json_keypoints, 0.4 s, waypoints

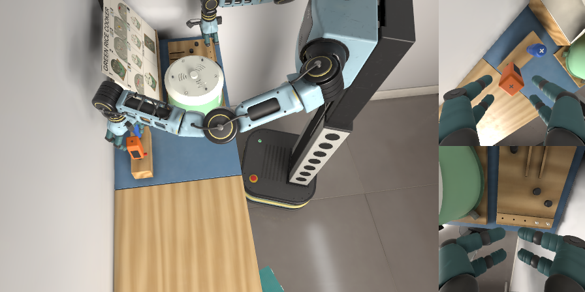R 462 -209 907, 0 1 -100, 44 -90 -1, 15, tips 19 -16 109, 19 16 109, -19 16 109, -19 -16 109. L 604 359 1035, 0 0 -100, -44 -90 0, 62, tips 19 39 131, 19 -39 131, -19 -39 131, -19 39 131. Base. Camera 237 772 1971, 7 -42 -90, -98 -20 2
{"right": {"points": [462.4, -209.7, 1027.4, 454.3, -193.0, 907.5, 469.8, -224.6, 907.3], "thumb": [18.6, -15.8, 108.8], "index": [18.6, 15.6, 109.0], "middle": [-18.6, 16.0, 109.2], "ring": [-18.6, -15.9, 109.1]}, "left": {"points": [603.9, 359.4, 1155.3, 586.1, 322.6, 1035.3, 621.8, 396.1, 1035.3], "thumb": [18.6, 39.2, 130.9], "index": [18.6, -38.7, 131.2], "middle": [-18.6, -38.7, 130.9], "ring": [-18.6, 38.6, 130.9]}, "base": [0.0, 0.0, 0.000]}

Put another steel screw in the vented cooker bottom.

{"right": {"points": [458.7, -289.9, 931.4, 452.9, -272.7, 811.5, 464.4, -306.0, 811.4], "thumb": [18.6, -15.9, 108.8], "index": [18.6, 15.5, 109.7], "middle": [-18.6, 15.9, 109.1], "ring": [-18.6, -16.2, 109.0]}, "left": {"points": [604.0, 359.0, 1155.3, 586.1, 322.3, 1035.3, 621.8, 395.9, 1035.4], "thumb": [18.6, 39.4, 130.9], "index": [18.6, -39.0, 131.2], "middle": [-18.6, -39.3, 131.0], "ring": [-18.6, 39.4, 130.9]}, "base": [-0.1, 0.0, 0.000]}
